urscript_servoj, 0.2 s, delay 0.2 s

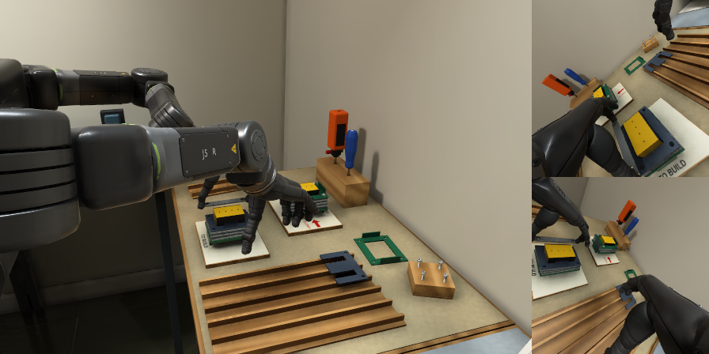R joints 120 55 -123 109 87 -38 21, 507 -205 142, 2 1 -100, 82 57 2, 96, tips 15 -25 117, 21 93 125, 4 99 125, -13 117 116, -28 114 95. L joints 86 27 -92 114 40 -83 85, 478 25 86, 7 0 -100, -99 10 -7, 96, tips 15 21 119, 21 -113 120, 4 -86 125, -13 -114 118, -28 -111 97. Torso joints 257. Base. Camera 321 -784 529, 26 87 -42, 96 -28 0
servoj([2.0985, 0.9674, -2.1483, 1.9027, 1.5253, -0.6696, 0.3597]) # right
rq_move(0) # right
set_thumb([0.015, -0.025, 0.117]) # right
set_index([0.021, 0.093, 0.125]) # right
set_middle([0.004, 0.099, 0.125]) # right
set_ring([-0.013, 0.117, 0.116]) # right
set_little([-0.028, 0.114, 0.095]) # right
servoj([1.4944, 0.4701, -1.5988, 1.9917, 0.7003, -1.4501, 1.4781]) # left
rq_move(0) # left
set_thumb([0.015, 0.021, 0.119]) # left
set_index([0.021, -0.113, 0.120]) # left
set_middle([0.004, -0.086, 0.125]) # left
set_ring([-0.013, -0.114, 0.118]) # left
set_little([-0.028, -0.111, 0.097]) # left
set_torso([0.257])
set_base([0.000, 0.000, 0.0000])

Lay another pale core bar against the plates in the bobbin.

set_index([0.022, 0.093, 0.125]) # right
servoj([1.4615, 0.4564, -1.6431, 1.9717, 0.6386, -1.4164, 1.5012]) # left
rq_move(15) # left
set_thumb([0.015, 0.019, 0.119]) # left
set_middle([0.003, -0.081, 0.124]) # left
set_little([-0.029, -0.112, 0.097]) # left
